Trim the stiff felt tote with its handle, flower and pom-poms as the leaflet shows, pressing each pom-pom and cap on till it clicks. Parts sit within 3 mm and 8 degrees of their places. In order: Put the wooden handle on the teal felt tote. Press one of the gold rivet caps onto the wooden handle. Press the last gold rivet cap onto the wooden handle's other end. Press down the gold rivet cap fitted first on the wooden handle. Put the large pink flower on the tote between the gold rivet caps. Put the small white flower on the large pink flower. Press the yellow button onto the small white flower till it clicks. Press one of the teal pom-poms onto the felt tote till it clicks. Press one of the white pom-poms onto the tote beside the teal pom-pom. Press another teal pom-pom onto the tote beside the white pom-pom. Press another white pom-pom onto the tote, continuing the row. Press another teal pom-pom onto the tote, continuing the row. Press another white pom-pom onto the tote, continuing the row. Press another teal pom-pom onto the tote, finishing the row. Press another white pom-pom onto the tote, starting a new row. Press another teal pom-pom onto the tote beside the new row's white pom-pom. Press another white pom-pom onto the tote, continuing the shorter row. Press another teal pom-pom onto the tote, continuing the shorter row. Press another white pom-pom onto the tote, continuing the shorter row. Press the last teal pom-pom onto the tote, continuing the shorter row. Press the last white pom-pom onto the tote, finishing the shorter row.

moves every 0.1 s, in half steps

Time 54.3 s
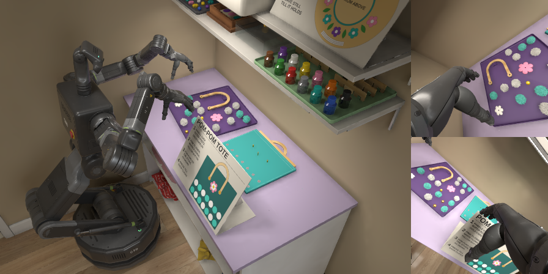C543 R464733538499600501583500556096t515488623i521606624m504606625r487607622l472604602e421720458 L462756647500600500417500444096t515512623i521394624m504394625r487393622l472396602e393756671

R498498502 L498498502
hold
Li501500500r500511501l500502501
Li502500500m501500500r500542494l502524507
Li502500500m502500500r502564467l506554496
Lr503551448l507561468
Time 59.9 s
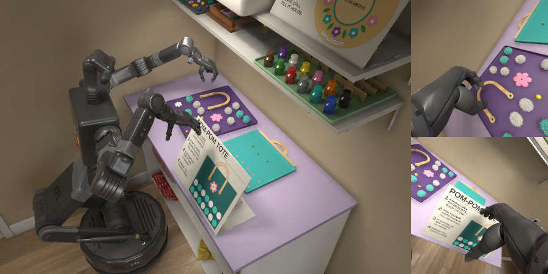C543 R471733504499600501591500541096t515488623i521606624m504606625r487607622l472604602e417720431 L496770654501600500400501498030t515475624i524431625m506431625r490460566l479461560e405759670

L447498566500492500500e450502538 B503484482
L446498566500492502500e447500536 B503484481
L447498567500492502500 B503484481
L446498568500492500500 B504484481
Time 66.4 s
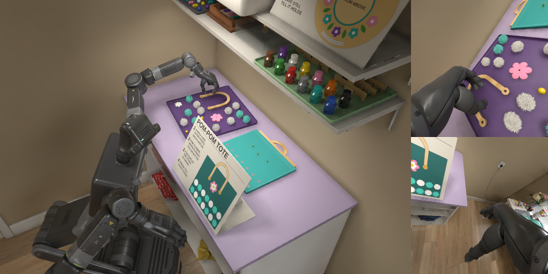C543 R461755405500600500600500495096t515488623i521606624m504606625r487607622l472604602e387750364 L497792655500600499400500500030t515475624i524431625m506431625r490460566l479461560e403760630

E529494
E560487
E593479
E621473
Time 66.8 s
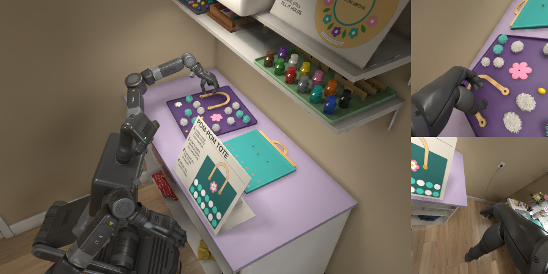C543 R461755405500600500600500495096t515488623i521606624m504606625r487607622l472604602e387750364 L497792655500600499400500500030t515475624i524431625m506431625r490460566l479461560e403760630

E642469
E651467
E650467
E639469
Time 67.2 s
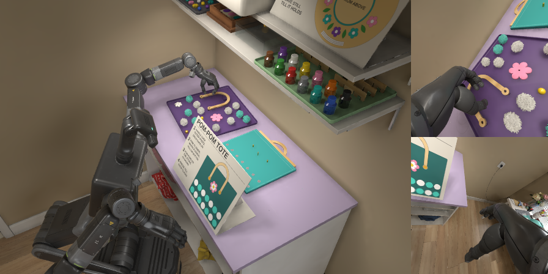C543 R461755405500600500600500495096t515488623i521606624m504606625r487607622l472604602e387750364 L497792655500600499400500500030t515475624i524431625m506431625r490460566l479461560e403760630

E617474
E587481
E552488
hold
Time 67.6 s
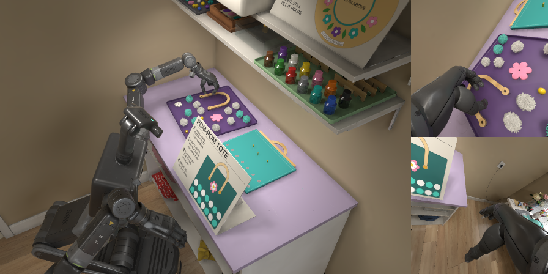C543 R461755405500600500600500495096t515488623i521606624m504606625r487607622l472604602e387750364 L497792655500600499400500500030t515475624i524431625m506431625r490460566l479461560e403760630

hold
hold
hold
hold
hold
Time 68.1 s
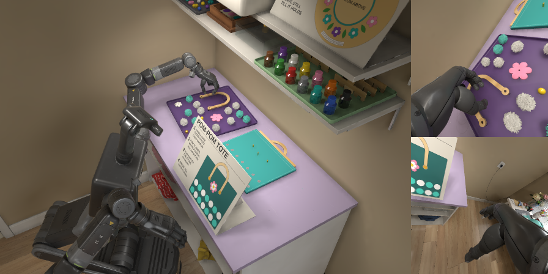C543 R461755405500600500600500495096t515488623i521606624m504606625r487607622l472604602e387750364 L497792655500600499400500500030t515475624i524431625m506431625r490460566l479461560e403760630

L530504503501508499500
L560510510501516499500
L581518513501526501500
R501500499 L581520515501532501500
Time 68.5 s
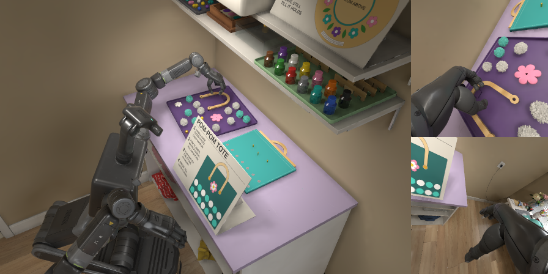C543 R461755405500600500600500495096t515488623i521606624m504606625r487607622l472604602e387750364 L509794657500600500401500513030t515476624i524431625m506431625r490460566l479461560e416769632

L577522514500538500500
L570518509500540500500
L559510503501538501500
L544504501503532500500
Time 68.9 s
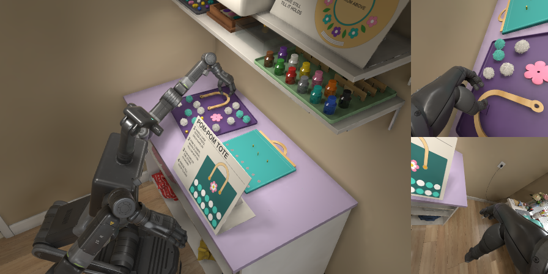C543 R461755405500600500600500495096t515488623i521606624m504606625r487607622l472604602e387750364 L522799659500600499407500537030t515476624i524431625m506431625r490460566l479461560e447781625

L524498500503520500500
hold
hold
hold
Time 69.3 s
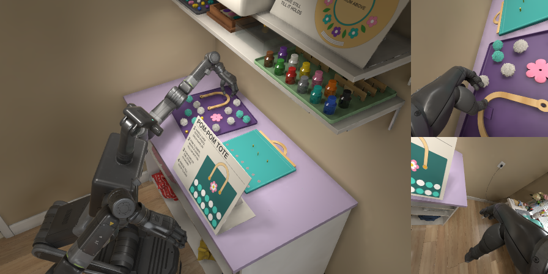C543 R461755405500600500600500495096t515488623i521606624m504606625r487607622l472604602e387750364 L524798659500600500410500543030t515476624i524431625m506431625r490460566l479461560e454776621

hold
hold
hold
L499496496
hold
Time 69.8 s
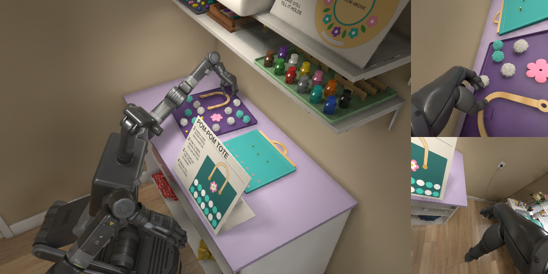C543 R461755405500600500600500495096t515488623i521606624m504606625r487607622l472604602e387750364 L524799659500600500410500543030t515476624i524431625m506431625r490460566l479461560e454776621

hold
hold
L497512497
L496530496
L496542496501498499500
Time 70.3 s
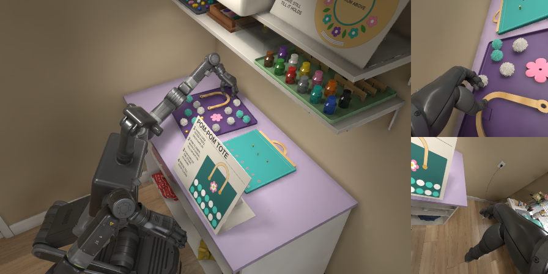C543 R461755405500600500600500495096t515488623i521606624m504606625r487607622l472604602e387750364 L524801658500600500410500543030t515476624i524431625m506431625r490460566l479461560e452779622

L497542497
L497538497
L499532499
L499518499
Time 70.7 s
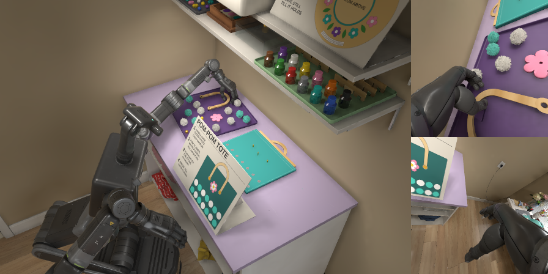C543 R461755405500600500600500495096t515488623i521606624m504606625r487607622l472604602e387750364 L524810658500600501409500542030t515476624i524431625m506431625r490460566l479461560e448785624

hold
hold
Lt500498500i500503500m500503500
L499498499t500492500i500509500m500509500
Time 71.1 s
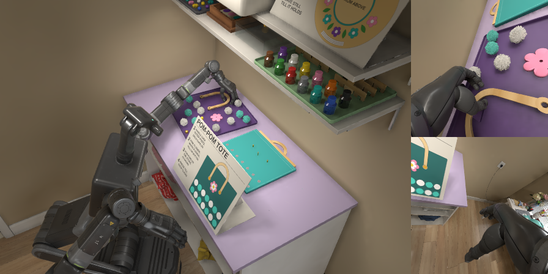C543 R461755405500600500600500495096t515488623i521606624m504606625r487607622l472604602e387750364 L524811658500600500409500542029t515475624i524431625m506431625r490460566l479461560e448785624

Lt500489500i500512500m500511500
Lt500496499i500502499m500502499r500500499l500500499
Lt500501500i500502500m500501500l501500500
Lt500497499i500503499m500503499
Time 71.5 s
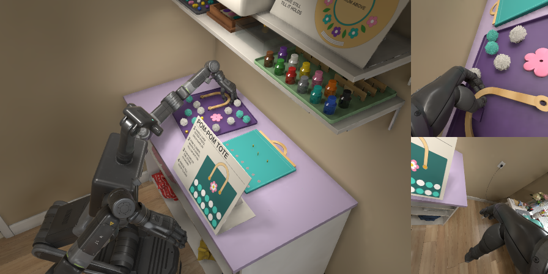C543 R461755405500600500600500495096t515488623i521606624m504606625r487607622l472604602e387750364 L524811658500600500409500542016t515469624i524438625m506438625r490460566l479461559e448786624

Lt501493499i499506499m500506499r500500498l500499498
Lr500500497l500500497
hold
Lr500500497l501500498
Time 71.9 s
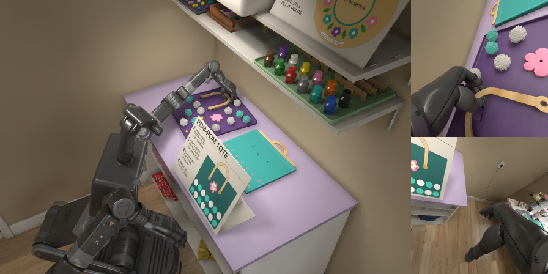C543 R461755405500600500600500495096t515488623i521606624m504606625r487607622l472604602e387750364 L524811658500600500409500542013t515469624i523441625m506440625r490460563l479461557e448786624

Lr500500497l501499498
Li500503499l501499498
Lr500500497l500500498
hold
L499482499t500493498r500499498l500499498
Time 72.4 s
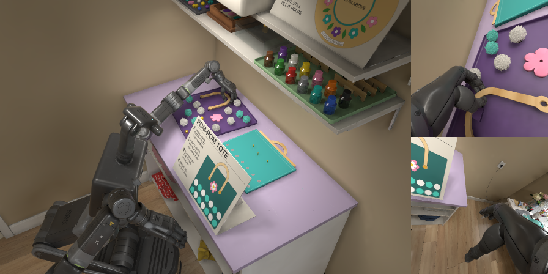C543 R461755405500600500600500495096t515488623i521606624m504606625r487607622l472604602e387750364 L524811658500600501409500542013t515469624i524441625m506440625r490460559l479460554e448786624

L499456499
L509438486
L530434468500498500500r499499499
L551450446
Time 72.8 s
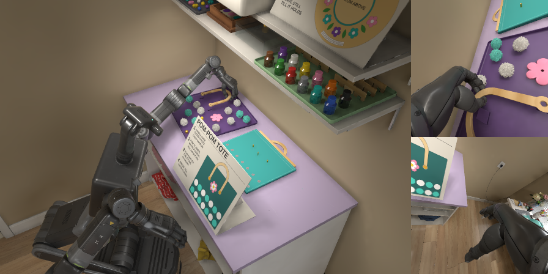C543 R461755405500600500600500495096t515488623i521606624m504606625r487607622l472604602e387750364 L526802656500600500409500542013t515469624i524441625m506440625r490459558l479459552e452781622

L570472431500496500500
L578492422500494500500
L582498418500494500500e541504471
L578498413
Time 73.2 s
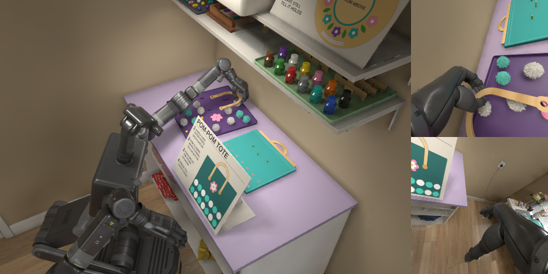C543 R461755405500600500600500495096t515488623i521606624m504606625r487607622l472604602e387750364 L541799642500600500408500538013t515469624i524441625m506440625r490459558l479459552e461781617

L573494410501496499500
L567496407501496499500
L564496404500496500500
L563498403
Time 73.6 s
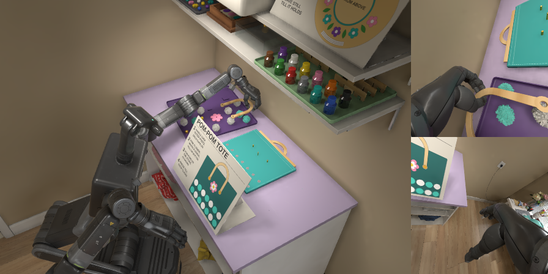C543 R461755405500600500600500495096t515488623i521606624m504606625r487607622l472604602e387750364 L555799624500600501407499536013t515469624i524441625m506440625r490459558l479459552e469782610

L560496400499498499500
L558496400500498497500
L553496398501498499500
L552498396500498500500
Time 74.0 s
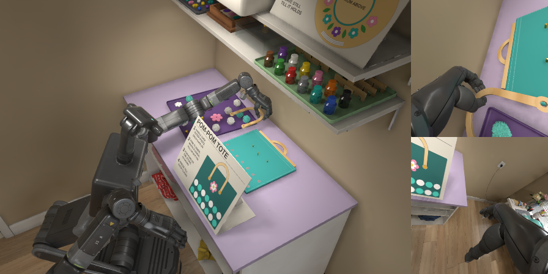C543 R461755405500600500600500495096t515488623i521606624m504606625r487607622l472604602e387750364 L567799604500600501406500535013t515469624i524441625m506440625r490459558l479459552e477783601

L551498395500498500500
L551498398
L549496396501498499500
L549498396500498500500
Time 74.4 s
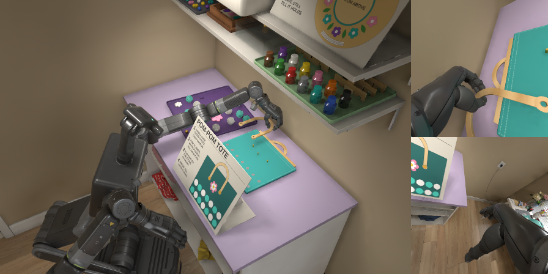C543 R461755405500600500600500495096t515488623i521606624m504606625r487607622l472604602e387750364 L578799584500600501406500534013t515469624i524441625m506440625r490459558l479459552e485781589

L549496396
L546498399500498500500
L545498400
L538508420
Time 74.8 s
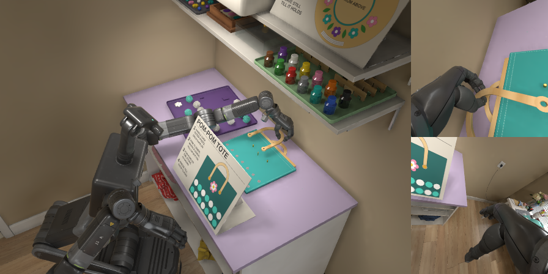C543 R461755405500600500600500495096t515488623i521606624m504606625r487607622l472604602e387750364 L587799564499600501405499533013t515469624i524441625m506440625r490459558l479459552e492775573

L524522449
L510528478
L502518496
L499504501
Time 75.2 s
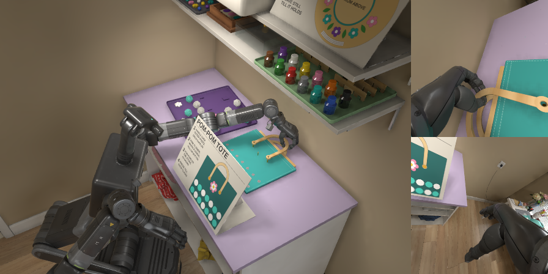C543 R461755405500600501600500495096t515488623i521606624m504606625r487607622l472604602e387750364 L591803557500600501405499533013t515469624i524441625m506440625r490459558l479459552e494773566

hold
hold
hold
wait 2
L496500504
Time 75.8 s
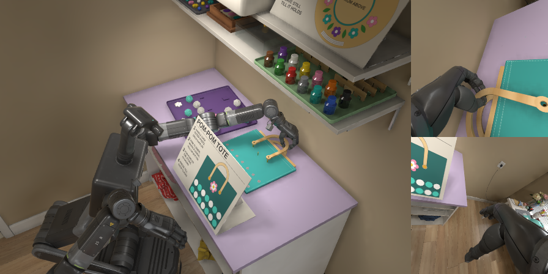C543 R461755405500600501600500495096t515488623i521606624m504606625r487607622l472604602e387750364 L591803557500600501405500533013t515469624i524441625m506440625r490459558l479459552e494774567

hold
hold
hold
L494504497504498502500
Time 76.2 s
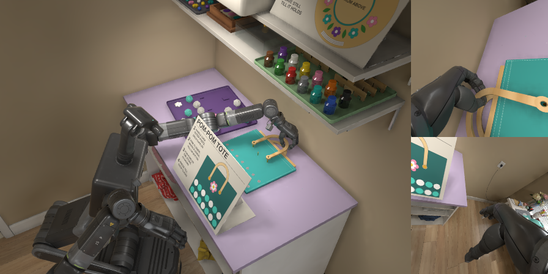C543 R461755405500600501600500495096t515488623i521606624m504606625r487607622l472604602e387750364 L591804557500600501405499533013t515469624i524441625m506440625r490459558l479459552e494774567

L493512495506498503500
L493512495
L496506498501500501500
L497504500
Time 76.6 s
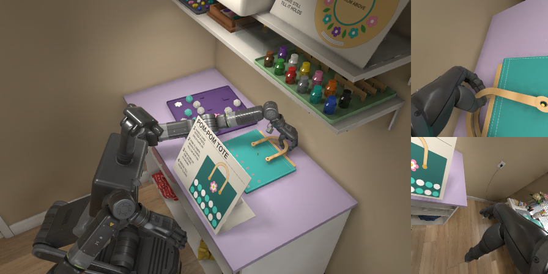C543 R461755405500600501600500495096t515488623i521606624m504606625r487607622l472604602e387750364 L590806556498600503405497532013t515469624i524441625m506440625r490459558l479459552e494776567

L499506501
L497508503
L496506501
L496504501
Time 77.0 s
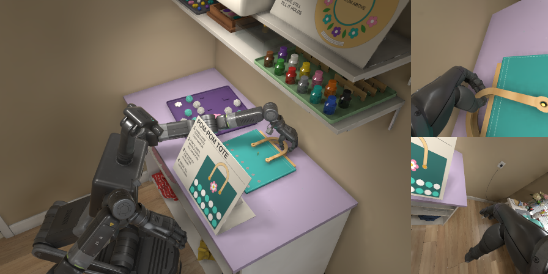C543 R461755405500600501600500495096t515488623i521606624m504606625r487607622l472604602e387750364 L590808556498600504405497532013t515469624i524441625m506440626r490459558l479459552e494777567

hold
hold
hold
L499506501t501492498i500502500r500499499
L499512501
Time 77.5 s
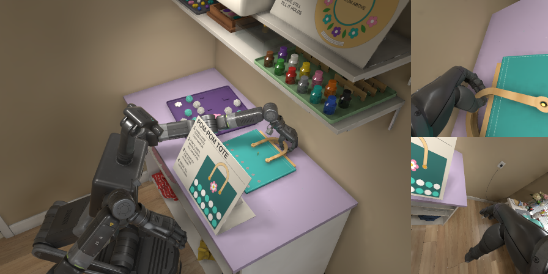C543 R461755405500600501600500495096t515488623i521606624m504606625r487607622l472604602e387750364 L590808556498600504405497532013t515469624i524441625m506440626r490459558l479459552e494777567

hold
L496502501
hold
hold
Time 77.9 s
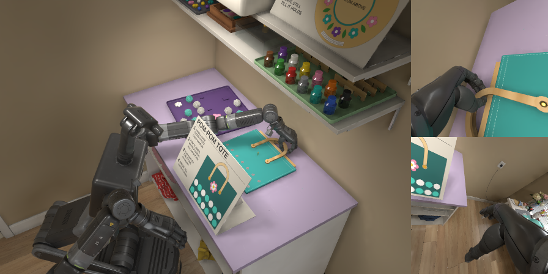C543 R461755405500600501600500495096t515488623i521606624m504606625r487607622l472604602e387750364 L590810556498600504405497532013t515468624i524440626m506440626r490458557l479459552e494779568

hold
Lt500496499i500501499m500502499
Lt500499500i500501500m500501500
Lt500501500i500499500m500499500
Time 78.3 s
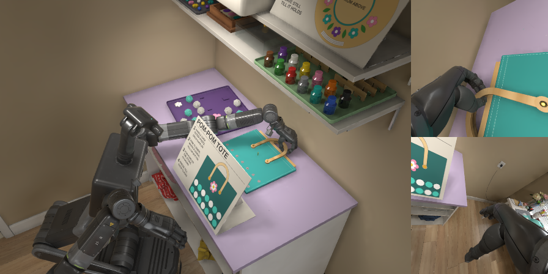C543 R461755405500600501600500495096t515488623i521606624m504606625r487607622l472604602e387750364 L590810556498600504405497532014t515469624i524440626m506439626r490458557l479459552e494779568

Lt500502500i500498500m500498500
Lt500502500i500497500m500497500
Lt500503500i500497500m500497500
L499498501t500507500i500493500m500494500r500501502l500501502
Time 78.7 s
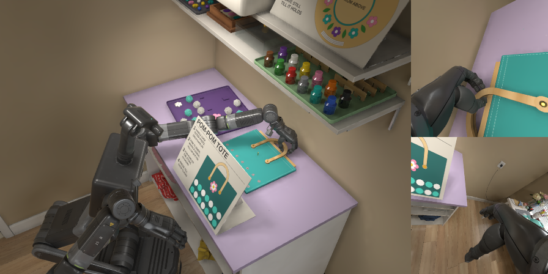C543 R461755405500600501600500495096t515488623i521606624m504606625r487607622l472604602e387750364 L590810556498600504405497532020t515471624i524437626m506436626r490458557l479459552e494779568

Lt500508500r500501504l501502503
Lt500507500i499496500l500502505
Lt500505500l500501504
Lr500500502l500500503
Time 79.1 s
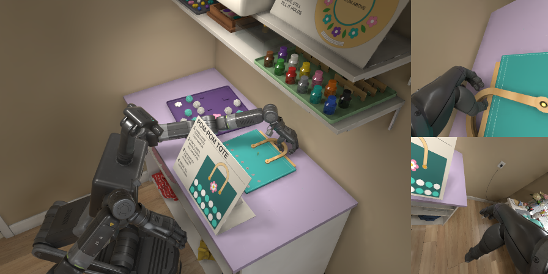C543 R461755405500600501600500495096t515488623i521606624m504606625r487607622l472604602e387750364 L590810556498600504405497532032t515479624i523432626m506432626r490459562l478461558e494778567

Lt500499500r500500502
Lt500497500r500500502l501500502
Lt500496500r500500502
Lr500500502
Lr500500502
Le500488506
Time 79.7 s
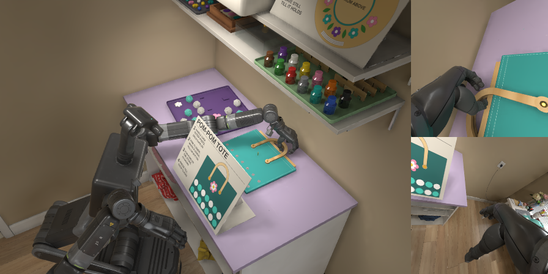C543 R461755405500600501600500495096t515488623i521606624m504606625r487607622l472604602e387750364 L590810556498600503405497532029t515476624i523432626m506432626r490459565l479461560e494778567

Lr500501501e497482511
hold
Lt500499500e498484510
Le498480510
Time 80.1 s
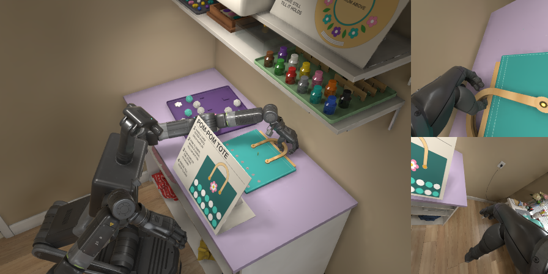C543 R461755405500600501600500495096t515488623i521606624m504606625r487607622l472604602e387750364 L590810556498600504405497532029t515475624i523432626m506432626r490460566l479461560e493776570

Le498478510
Le498480507
hold
Le499482501
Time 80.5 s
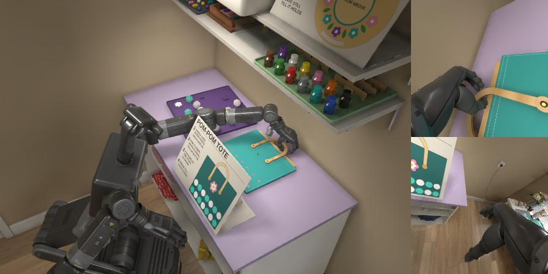C543 R461755405500600501600500495096t515488623i521606624m504606625r487607622l472604602e387750364 L590810556498600504405497532028t515475624i523432626m506432626r490460566l479461560e492772572

L497498500e499478501
Le499476501
hold
Le500482497
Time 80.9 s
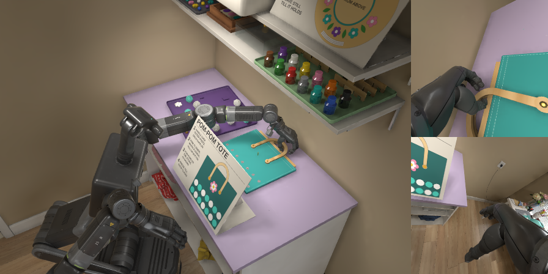C543 R461755405500600501600500495096t515488623i521606624m504606625r487607622l472604602e387750364 L590810556498600504405497532028t514474624i523432626m506432626r490460566l479461560e492768572

Le500478494
hold
Le500482492
hold
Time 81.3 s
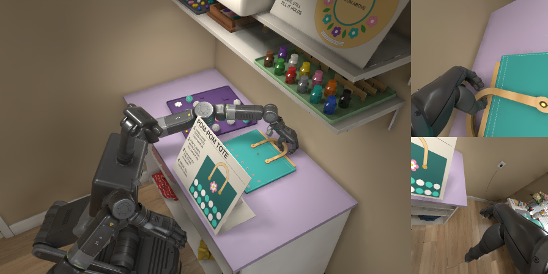C543 R461755405500600501600500495096t515488623i521606624m504606625r487607622l472604602e387750364 L590810556498600504405497532028t515474624i523432626m506432626r490460566l479461560e492764572

Le501482489
hold
Le502490490
hold
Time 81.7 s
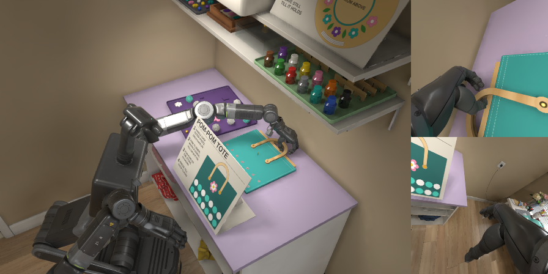C543 R461755405500600501600500495096t515488623i521606624m504606625r487607622l472604602e387750364 L590810556498600504405497532028t515474624i523432626m506432626r490460566l479461560e491761570

hold
hold
L496470501
L491444502500502500500i500501499m500501499
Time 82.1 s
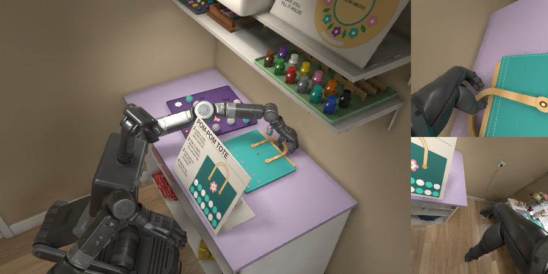C543 R461755405500600501600500495096t515488623i521606624m504606625r487607622l472604602e387750364 L590807556498600503405497532028t515474624i523432626m506432626r490460566l479461560e491760570

L471434513500510500500t500499500
L445450523500520500500i500501500
L422468536500528500500
L404484540499536499500
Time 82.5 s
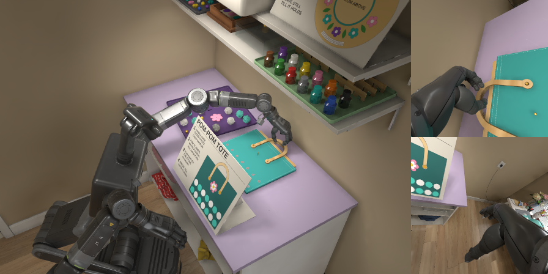C543 R461755405500600501600500495096t515488623i521606624m504606625r487607622l472604602e387750364 L579798561499600504411497545026t515474624i523433625m506433625r490460566l479461560e485752582

L394494544497540500500
L390498545497542500500
L390498545499542501500e426510591
L389500544499542501500e425512581
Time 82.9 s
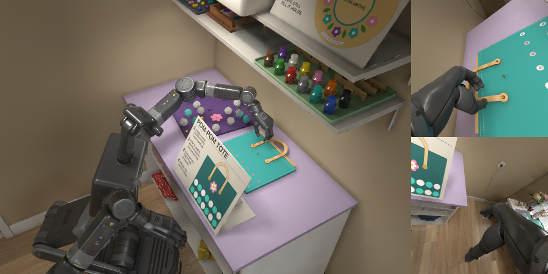C543 R461755405500600501600500495096t515488623i521606624m504606625r487607622l472604602e387750364 L559798569501600504426498568026t515473624i523433625m506433625r490460566l479461560e469751604

L390498545499540501500
L390498545499542501500
L389500547499542501500
L392500544497542503500
